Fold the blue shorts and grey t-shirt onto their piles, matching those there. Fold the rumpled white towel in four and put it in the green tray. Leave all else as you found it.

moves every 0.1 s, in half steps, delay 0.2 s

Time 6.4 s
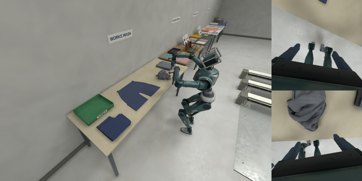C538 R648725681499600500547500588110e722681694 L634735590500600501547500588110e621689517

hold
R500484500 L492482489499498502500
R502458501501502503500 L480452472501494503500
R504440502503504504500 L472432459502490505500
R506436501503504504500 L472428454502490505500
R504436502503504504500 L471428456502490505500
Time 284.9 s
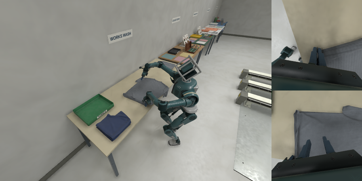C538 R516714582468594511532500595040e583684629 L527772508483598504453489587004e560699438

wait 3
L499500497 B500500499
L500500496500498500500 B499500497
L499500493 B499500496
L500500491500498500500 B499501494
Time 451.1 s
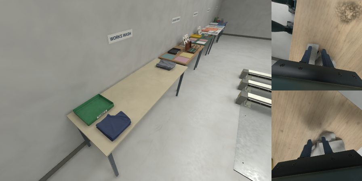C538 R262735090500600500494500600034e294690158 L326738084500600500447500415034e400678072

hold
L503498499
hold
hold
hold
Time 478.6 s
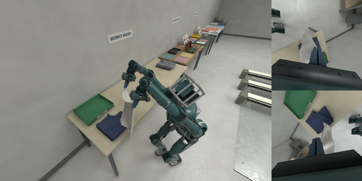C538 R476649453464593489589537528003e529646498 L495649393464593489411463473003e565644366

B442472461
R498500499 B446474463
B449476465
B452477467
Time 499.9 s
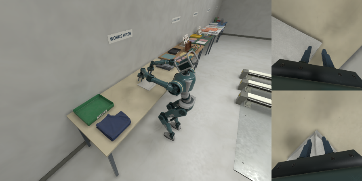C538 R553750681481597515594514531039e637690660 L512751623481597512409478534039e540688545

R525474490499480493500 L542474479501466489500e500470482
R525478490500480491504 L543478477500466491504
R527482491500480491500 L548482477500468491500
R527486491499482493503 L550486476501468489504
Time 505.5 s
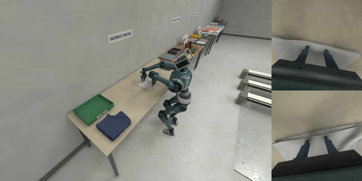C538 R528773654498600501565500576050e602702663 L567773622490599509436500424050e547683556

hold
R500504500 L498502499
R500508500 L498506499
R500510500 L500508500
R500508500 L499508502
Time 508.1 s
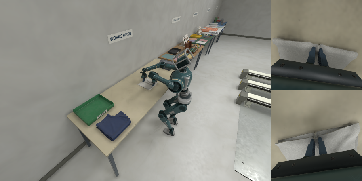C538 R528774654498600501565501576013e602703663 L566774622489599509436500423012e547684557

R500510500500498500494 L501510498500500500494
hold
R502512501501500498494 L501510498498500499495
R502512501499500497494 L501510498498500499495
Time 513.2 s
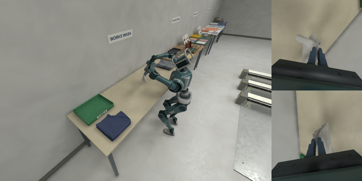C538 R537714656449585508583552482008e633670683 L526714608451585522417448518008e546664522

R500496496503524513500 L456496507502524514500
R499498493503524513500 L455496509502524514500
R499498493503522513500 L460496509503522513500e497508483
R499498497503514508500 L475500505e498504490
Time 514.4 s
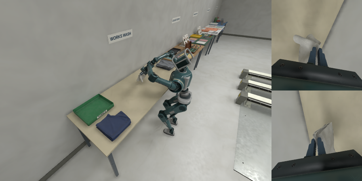C538 R536713654441577524568564464008e633665680 L513713610447577536432436536008e544668516

hold
hold
hold
hold
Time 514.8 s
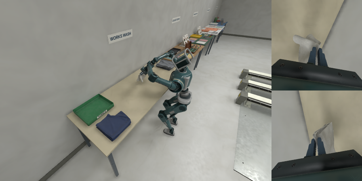C538 R536713654441577524568564464008e633665680 L513713610447577536432436536008e544668516

hold
hold
hold
hold
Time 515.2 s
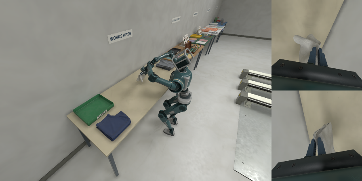C538 R536713654441577524568564464008e633665680 L513713610447577536432436536008e544668516

hold
hold
hold
hold
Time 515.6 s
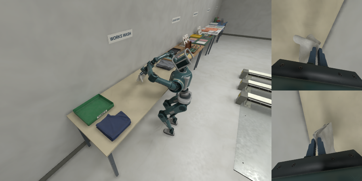C538 R536713654441577524568564464008e633665680 L513713610447577536432436536008e544668516

hold
B500502500
B500504500
B501506499
B501507499
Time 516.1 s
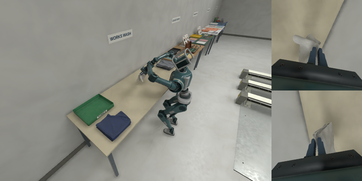C538 R536713654441577524568564464008e632665680 L513713610447577536432436536008e543668515

B501509499
B501510500
B502512500
B502514499
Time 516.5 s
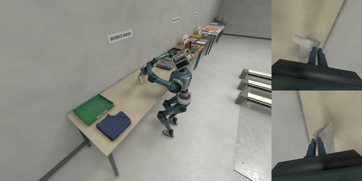C538 R535713652441577524568564464008e631665678 L511713608447577536432436536008e542668513

B502516499
B502518499
B503519499
B503521498
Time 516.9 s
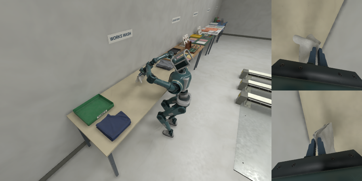C538 R532713648441577524568564464008e628665673 L508713604447577537432436536008e538668509

B503522498
B503524499
B503525499
B504527498
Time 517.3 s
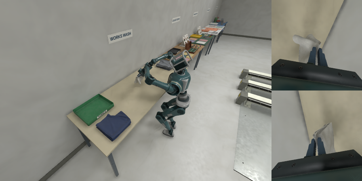C538 R526713640441577525568564464008e622665664 L502713596448577537432436537008e531668500

B504529498
B504530498
B504531498
B504532498
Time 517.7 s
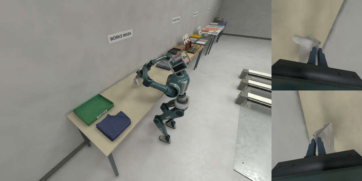C538 R519713631441577525568564463008e615665654 L495713587448577537432436537008e524668491

B504533498
B505534498
B505535498
B505536498
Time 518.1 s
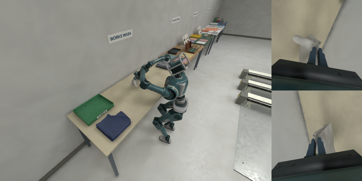C538 R513713622441577525567564463008e610665646 L489713578448577537433436537008e517668483

B505537498
B505538498
B505539497
B505539497
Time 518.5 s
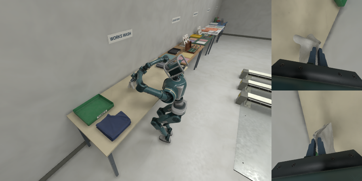C538 R504713610441577526567564462008e601665634 L480713567448577538433436538008e508668471

B506540498
B506541498
B506541497
B505541497
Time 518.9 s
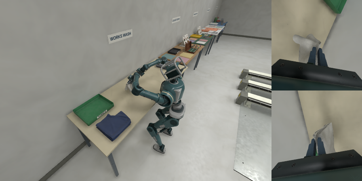C538 R495713598441577526567564462008e592665620 L470713554448577538433436538008e497668459

B505541498
B506542498
B506542497
B506542497
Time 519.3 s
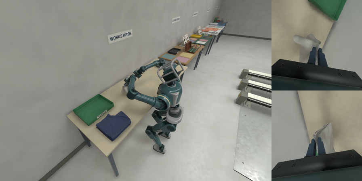C538 R485713585442577526567564461008e582665606 L459713541449577538433436539008e486668445

B505542497
B506542498
B506542498
B506542498
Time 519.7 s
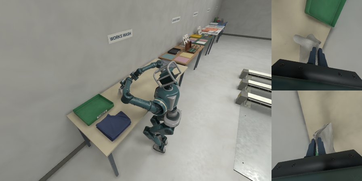C538 R474713571442577527566564461008e572665592 L449713528449577539434436539008e475668432

B505541497
B505541497
B505540497
B506540498
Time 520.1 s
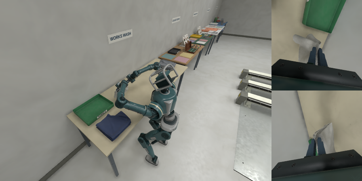C538 R464713558442577527566564460008e561665579 L438713515449577539434436540008e463668419

B506539498
B505538498
B505537497
B505537497
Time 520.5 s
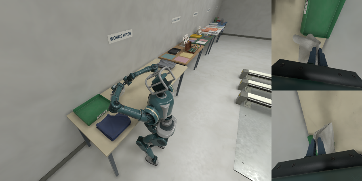C538 R452713544442577528566564460008e549665562 L426713501450577540434436540008e449668404

B505536498
B504535498
B504534498
B504532498
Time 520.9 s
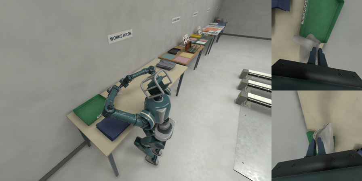C538 R444713534443577528566564460008e542665553 L418713492450577540435436541008e442668395

B505531498
B505530498
B504529498
B503528499
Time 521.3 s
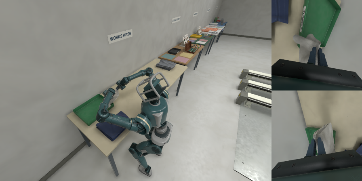C538 R436713524443577528565564459008e534665542 L409713482450577540435436541008e432668385

B503526499
B503525499
B503523498
B503521498
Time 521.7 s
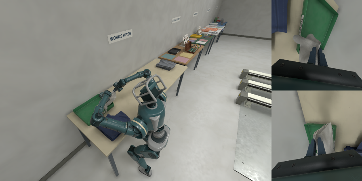C538 R428713514443577529565564459008e525665531 L401713472450577541435436541008e423668374

B503520499
B503519499
B502517499
B502515499
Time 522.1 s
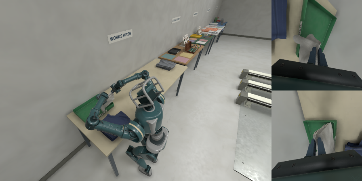C538 R422713508443577529565564459008e520665525 L395713466450577541435436542008e417668368

B502513499
B502511499
B501509500
B501508500
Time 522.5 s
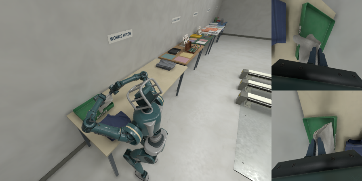C538 R419713504443577529565564458008e517665521 L392713462451577541435436542008e414668365

B501506500
B501504499
B500503500
hold
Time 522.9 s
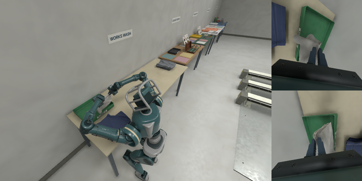C538 R417713501443577529565564458008e515665519 L389713459451577541435436542008e411668362

hold
hold
hold
hold
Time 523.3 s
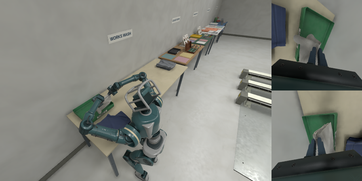C538 R416713500443577529565564458008e514665518 L389713459451577541435436542008e411668362

hold
R500500500 L500500500
hold
hold
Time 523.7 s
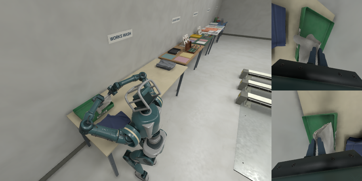C538 R416713501443577529565564458008e514665518 L389713459451577541435436542008e411668362

hold
hold
hold
hold
hold
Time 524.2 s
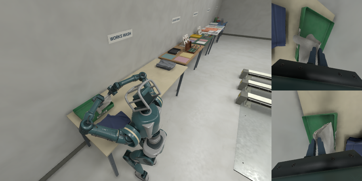C538 R416713501443577529565564458008e514665518 L389713459451577541435436542008e411668362

R476500512505502507500 L473500513504502509500
R449500526512502517500 L445500528512502517500
R437504531514502521500 L433504535512504520500
R440504530514504521500 L435504536514504521500
R443504529514504521500 L437506535514504521500
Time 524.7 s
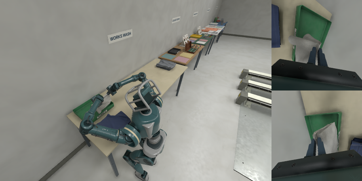C538 R411713503439572533561569460008e512666517 L383713462447572544439431540008e410670363

R442508531513504522500 L438508534514504521500
R442510531513502522500 L438510534513504522500
R444510530514502521500e468522488 L440510535515502523500e492526521
R445510528514502521500e466524487 L441512533514502521500e494528521
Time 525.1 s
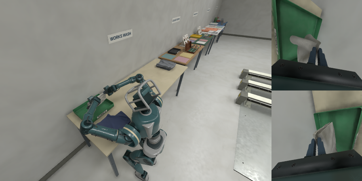C538 R398714510431559541549580466008e505670516 L370714469439560552451420534008e408675366

R445512528512502520500e464530486 L442512531513504518500e492532525
R443516532512502515500 L440516535512504515500e494536529
R440520535510502512500 L438520538509502513500
R439524536508502511500 L435524539507502513500
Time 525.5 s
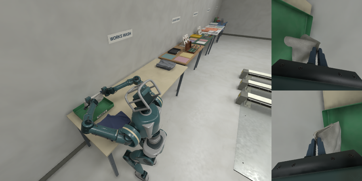C538 R387717516424545547536589473008e498676513 L357717476432545558463411527008e407681371

R438526538508502511500 L435526539508502511500
R439530536510502512500 L437530540510502512500
R442532535510502512500 L440532539510502512500
R448536532508500511500 L446536535508502511500
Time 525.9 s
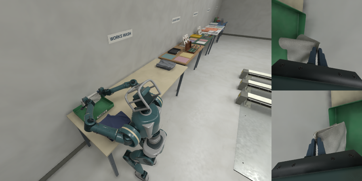C538 R374721524422536551529593478008e489685509 L344722484430536562471407522008e407690381

R455538527507500513500 L453536530508502511500
R467540521507502513500 L466540523510502512500
R478542513508502511500 L478542516509502509500
R491544504 L492546507e518564522
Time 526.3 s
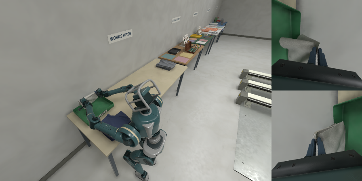C538 R363729531420527553521596484008e480697501 L332729491428527564479404517008e411702393

R501544498500500500500 L499544502500500500500e515562510
R504542497 L502546496496500498500e512552506
R508540493496500494500 L506542492496500496500e504534493
R515536488490500488500 L516534486494500490500e487516473
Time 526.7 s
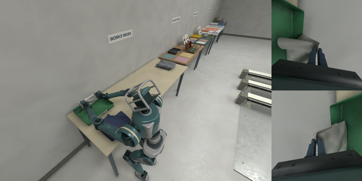C538 R360738532419522555517598486008e477706496 L330738494428523566482403514008e415715399

R528526480486502484500 L527526478488498483500
R540520471482500478500 L540520471482500478500
R550516463481500475500 L550516463480500477500
R555514458480500474500 L556516456480500474500
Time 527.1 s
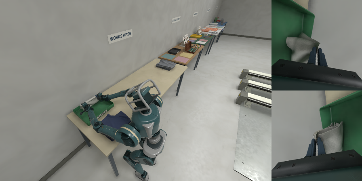C538 R364746529422534553526594479008e480704501 L334746490430534563473406521008e411717391

R553516457480500474500e521456524 L553516457480500474500
R550518463480500474500 L549518460480500474500
R546524467480502474500 L545524464480500474500
R540530469480500474500 L540530469479500471500
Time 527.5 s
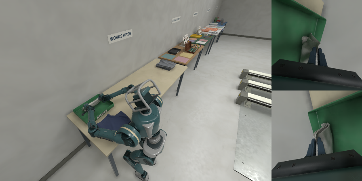C538 R374749521429552547541585468007e484697506 L343749482437552558459415532007e407714382

R537536472480500474500 L537538472480500472500
R534540472480500474500 L533540474480500474500
R524534479484500478500 L526532480483500480500
R512518490 L513516491
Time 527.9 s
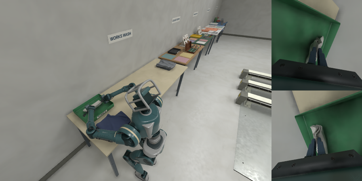C538 R384756514442572537557569455007e486695508 L353756475451573548443431545007e406712378

L504504497497500496500
hold
hold
R500498500498500499500
